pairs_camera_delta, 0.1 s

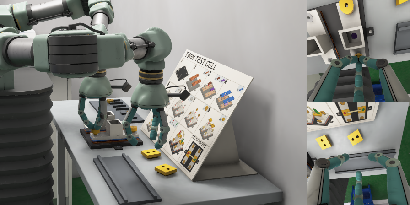R -13 93 1296, -4 96 27, -32 24 -91, 55, tips 0 -35 146, 31 17 147, -31 18 147. L -172 65 1511, -4 96 27, 62 24 -75, 4, tips 0 10 146, 8 -6 146, -9 -5 146. Base. Camera 535, 4 -96 -27

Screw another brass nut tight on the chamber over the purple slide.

R: position x=+1 y=+0 z=+0 grip=+1 thumb thumb_x=+0 thumb_y=+0 thumb_z=+0 index index_x=+0 index_y=+0 index_z=+0 middle middle_x=+0 middle_y=+0 middle_z=+0 | L: position x=+1 y=+5 z=+2 rotation rx=-1.3 ry=+33.7 rz=+9.4 grip=+7 thumb thumb_x=+0 thumb_y=+4 thumb_z=+2 index index_x=+4 index_y=+0 index_z=+2 middle middle_x=-2 middle_y=-2 middle_z=+2 | base forward=+0 left=+0 turn_left=+0.0
